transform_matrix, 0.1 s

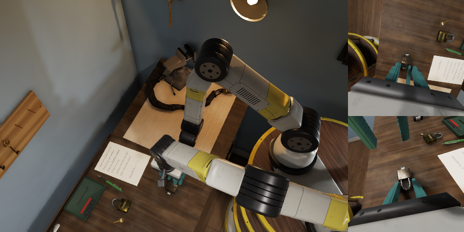R 515 -249 21, 45 45 -77, 70 -71 -1, 39. L 546 -216 144, 0 0 -100, 71 -71 0, 40. Camera 619 198 1313, -13 -49 -86, -94 32 -4
right matrix: 0.549 0.702 0.454 0.515 0.535 -0.712 0.455 -0.249 0.643 -0.006 -0.766 0.021; gripper: 0.039
left matrix: 0.708 0.706 0.000 0.546 0.706 -0.708 0.003 -0.216 0.002 -0.002 -1.000 0.144; gripper: 0.040

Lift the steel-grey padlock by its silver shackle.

right matrix: 0.549 0.701 0.455 0.519 0.535 -0.713 0.453 -0.245 0.642 -0.005 -0.767 0.016
